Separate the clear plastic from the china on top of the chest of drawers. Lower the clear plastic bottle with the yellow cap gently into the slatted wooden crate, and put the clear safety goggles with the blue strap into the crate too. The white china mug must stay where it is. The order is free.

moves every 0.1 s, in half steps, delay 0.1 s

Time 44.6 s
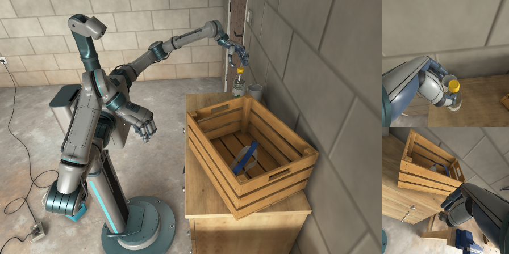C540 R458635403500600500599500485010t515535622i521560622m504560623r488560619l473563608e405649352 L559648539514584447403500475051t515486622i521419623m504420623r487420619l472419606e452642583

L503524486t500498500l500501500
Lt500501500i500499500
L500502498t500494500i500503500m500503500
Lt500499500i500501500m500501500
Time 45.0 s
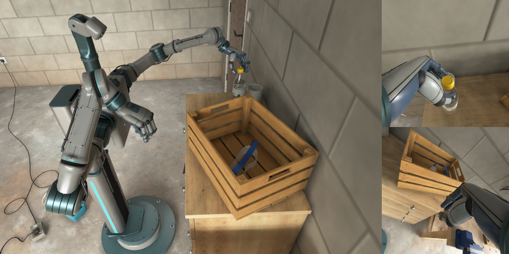C540 R458635403500600500599500485010t515535622i521560622m504560623r488560619l473563608e405649352 L560652537514584447403500475048t515484622i521421623m504422623r487421619l473420606e452643583

Lt500495500i500503500m500501500r500505500l500505501
Lt500499500i500506500m500504500l500514501
Lt500490500i500513500m500512500r500512500l500519501
Lt500490500i500514499r500512500
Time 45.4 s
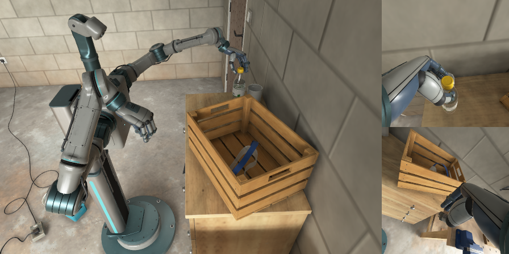C540 R458635403500600500599500485010t515535622i521560622m504560623r488560619l473563608e405649352 L560652536514584447403500475039t515480622i521426623m504425623r487426619l472429608e452643583

Lt500490500i500513498m500512500r500512500l500505500
Lt500501500i500503500r500506500l500501500
Lt501491497i500506499m500500499r500503500l500499500
Lt502480493i500510498m500500499
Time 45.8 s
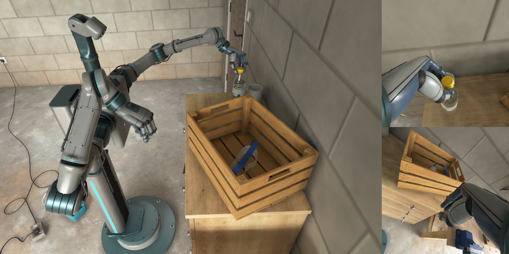C540 R458635403500600500599500485010t515535622i521560622m504560623r488560619l473563608e405649352 L560652536514584447403500475024t515475622i521435623m504438623r487439619l472438608e452643583

Lt503474490i499514496m501502498
Lt502476491
L500494500t503476491i499518495m500506498r500503500l500503500
L500482500m500506498
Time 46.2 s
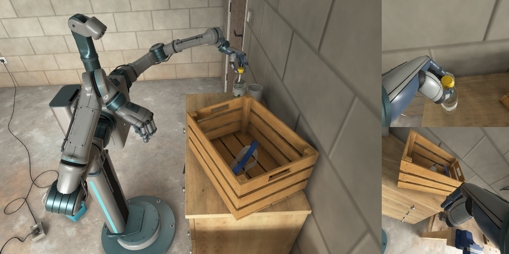C540 R458635403500600500599500485010t515535622i521560622m504560623r488560619l473563608e405649352 L560652536514584447403500475021t515472621i520435623m504437622r487439619l472438608e452642583

L500466500l500502500
L498452500
L496448500
L496458500
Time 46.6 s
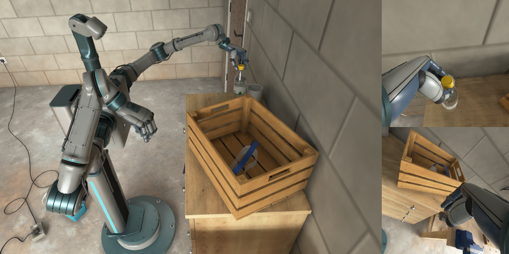C540 R459635403500600500599500485010t515535622i521560622m504560623r488560619l473563608e405649352 L560646536514584447403500475021t514472622i521436623m504437622r487442619l473440608e453639581

L498474500
L500488500
L500494500
hold
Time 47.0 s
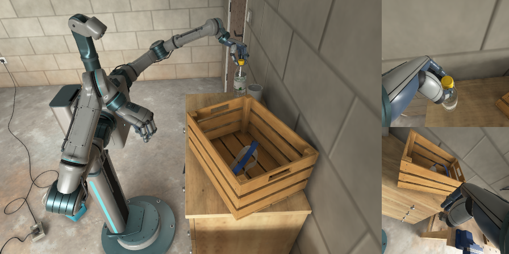C540 R459635403500600500599500485010t515535622i521560622m504560623r488560619l473563608e405649352 L560641536514584447403500475021t514472622i521436623m504437622r487442619l473440608e453638580

Lt505475490
hold
L498494500
L494480494
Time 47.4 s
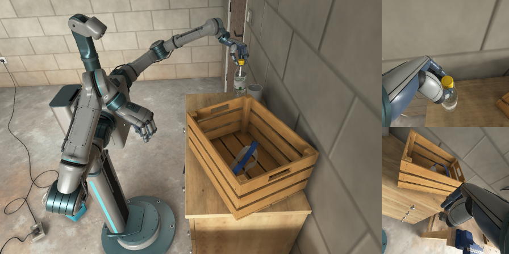C540 R459635403500600500599500485010t515535622i521560622m504560623r488560619l473563608e405649352 L560641536514584447403500475021t515472622i521436623m504437622r487442619l473440608e453637580

L487462485e506490492
L478438465
L472424447500504500500
L469416433500506500500
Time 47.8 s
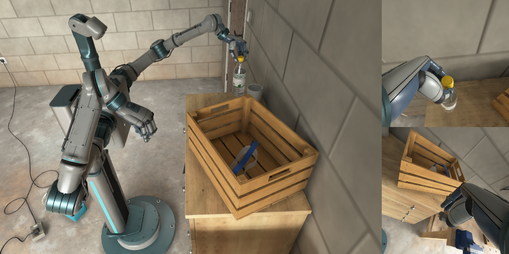C540 R459635403500600500599500485010t515535622i521560622m504560623r488560619l473563608e405649352 L557632531514584447403500475021t515472622i521436623m504437622r487442619l473440608e455633577

L469418427500506500500
L469420423500508500500e516460457
L468426419500510500500e518462453
L468430417500510500500e514460449
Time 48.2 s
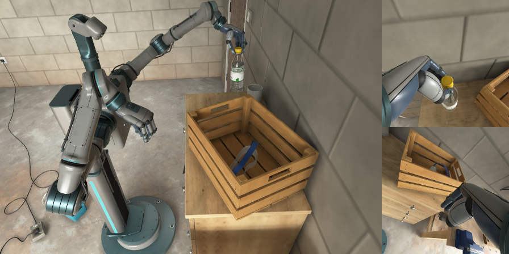C540 R459635403500600500599500485010t515535622i521560622m504560623r488560619l473563608e405649352 L551614515511584446402500481021t515472622i521436623m504437622r487442619l473440608e458624569

L466432415500508500500e510458448
L464436409500508500500t506475490e508458444
L464442405500510500500e505460442
L464450403500510500500e503464440
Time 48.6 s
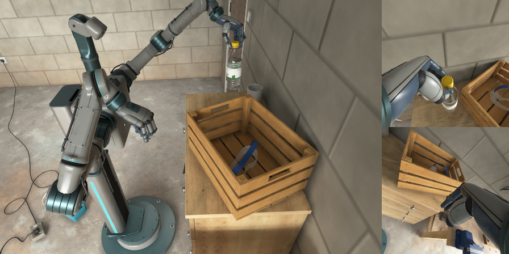C540 R459635403500600500599500485010t515535622i521560622m504560623r488560619l473563608e405649352 L544601496507584446401500487021t516472622i521436623m504438622r487442619l473440608e460615557

L464456401500510500500e499468438
L462466400500510500500e499472440
L459474398500510500500e499478440
L459484396500510498500e500482444
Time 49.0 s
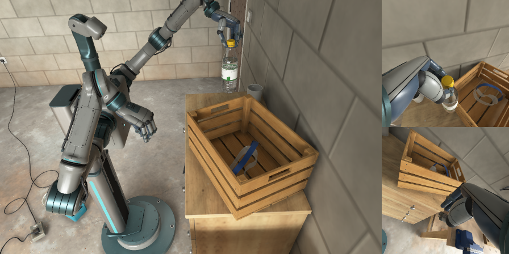C540 R459635403500600500599500485010t515535622i521560622m504560623r488560619l473563608e405649352 L536593474502584446400500495021t516472622i521436623m504438622r487442619l473440608e460608543

L459496396498508498500e500488448
L459512398498508500500e500494458
L462530404500510500500t503475490e505500468
L471560425500510500500e514514497
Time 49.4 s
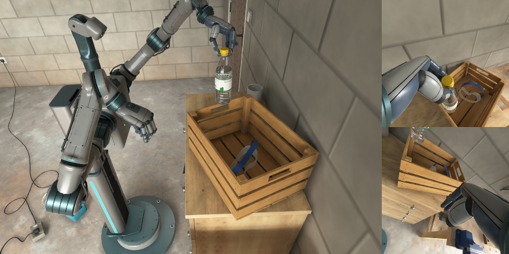C540 R459635403500600500599500485010t515535622i521560622m504560623r488560619l473563608e405649352 L527594452499584445400500502021t516472622i521436623m504438622r487442619l473440608e460607534

L480586451500508500500e519530525
L491602478498508500500e524540543
L496608496498508500500e524546549
L498612504500506500500e522548549
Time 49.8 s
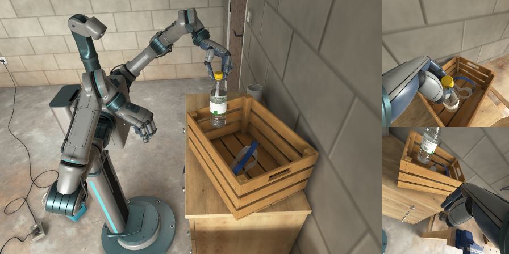C540 R459635403500600500599500485010t515535622i521560622m504560623r488560619l473563608e405649352 L523613442496584446400500508020t516472622i521436623m504438622r487442619l473440608e465615541

L500610504500504500500e518546541
L500606500e513542533
L500598500500502502500e511538526
L500574502e509530518
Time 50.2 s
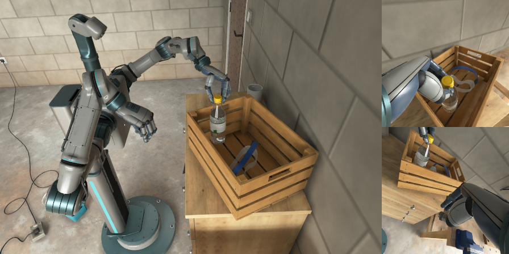C540 R458635403500600500599500485010t515535622i521560622m504560623r488560619l473563608e405649352 L523637442495584446401501511021t516472622i521436623m504438622r487442619l473440608e468624549

L500552502
L498534502
L498522500
L498510500
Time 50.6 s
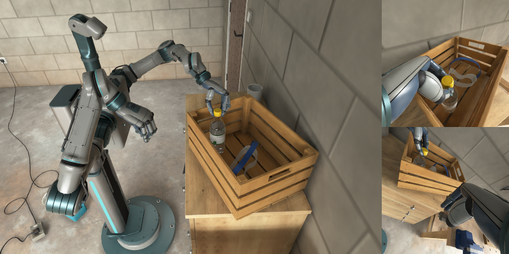C540 R459635403500600500599500485010t515535622i521560622m504560623r488560619l473563608e405649352 L523648442494584446401500511021t515472622i521436623m504438622r487442619l473440608e469628551

hold
hold
hold
L500502500t502481494i500513497m500503499
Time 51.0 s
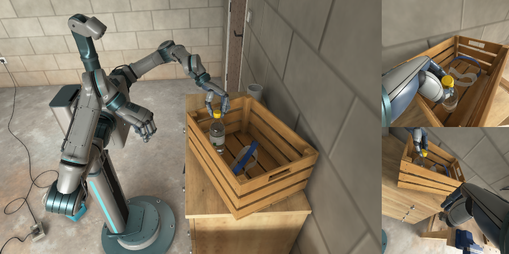C540 R458635403500600500599500485010t515535622i521560622m504560623r488560619l473563608e405649352 L523649442494584446401500511020t516472622i521436623m504438622r487442619l473440608e469628551

L500502500t501494498i500504499m500501499
Lt500501500i500499500m500499500r500499500l500499500
Lt500503500i499497500m500497500r500496500l500496500
Lt500505500i499495500m500495500r500494500l500494500
